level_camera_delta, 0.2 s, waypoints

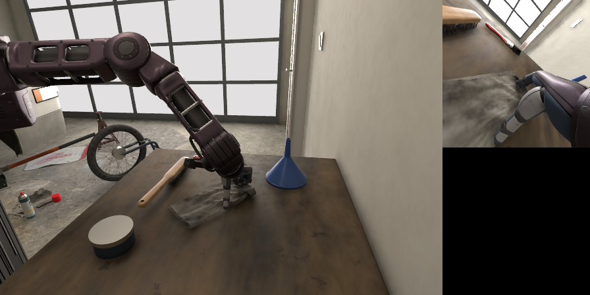R 16 370 557, 2 100 5, 34 -6 94, 81, tips 13 -19 99, 20 89 104, 5 91 105, -8 34 55, -18 33 50. Camera 381, -2 40 92, 100 4 0

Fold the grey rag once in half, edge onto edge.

R500477501500500500500t500509504i500500500m500500501r500500501l501500500
